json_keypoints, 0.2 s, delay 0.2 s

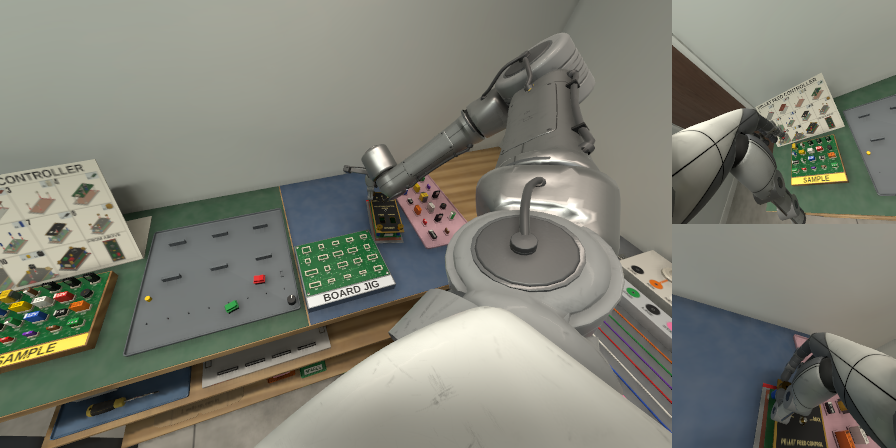R 549 -568 58, 0 1 -100, 57 -82 0, 5, tips 17 36 122, 19 65 124, 7 48 68, -11 46 60. L 580 345 417, 0 0 -100, -100 0 0, 104, tips 9 10 133, 25 -112 135, 6 -113 135, -11 -113 131. Base. Head -39 48. Camera 117 -50 643, 51 -42 -75, -63 -77 0
{"right": {"points": [548.6, -569.2, 178.4, 541.9, -558.3, 58.5, 556.0, -578.6, 58.4], "thumb": [17.3, 35.8, 122.0], "index": [19.4, 65.2, 124.3], "middle": [7.3, 48.2, 68.2], "ring": [-10.7, 46.2, 60.2]}, "left": {"points": [580.0, 344.7, 537.2, 517.8, 344.6, 417.4, 641.5, 344.7, 417.0], "thumb": [8.8, 9.9, 133.1], "index": [24.9, -112.5, 134.8], "middle": [6.5, -112.6, 135.3], "ring": [-11.4, -113.3, 131.3]}, "base": [0.0, 0.0, 0.000], "head": [-0.686, 0.844]}

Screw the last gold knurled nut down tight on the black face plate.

{"right": {"points": [547.8, -569.1, 177.3, 539.1, -555.6, 57.4, 556.7, -580.9, 57.2], "thumb": [16.1, 30.0, 122.1], "index": [18.5, 71.5, 124.2], "middle": [7.3, 48.2, 69.2], "ring": [-10.7, 46.0, 60.4]}, "left": {"points": [579.9, 344.7, 537.3, 517.7, 344.5, 417.5, 641.4, 344.5, 417.1]}, "head": [-0.684, 0.844]}
